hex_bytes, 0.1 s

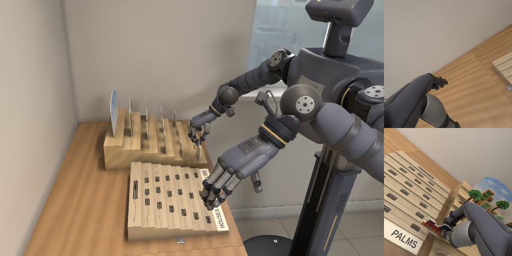R 58 584 1046, -4 100 -1, -99 -4 -15, 0, tips 15 40 124, 24 53 125, 6 53 125, -10 42 56, -22 41 51. L 106 386 485, 0 100 0, 95 0 31, 96, tips 15 12 123, 21 -106 124, 4 -106 125, -13 -107 122, -28 -104 102. Base. Camera 1549, 2 45 89, 100 -6 0

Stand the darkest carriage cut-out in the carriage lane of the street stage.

9238118227F0805802FFF800800800800800800800800800800800800800800800800800800800800800000800800800800800800800800800800800800800800800800800800
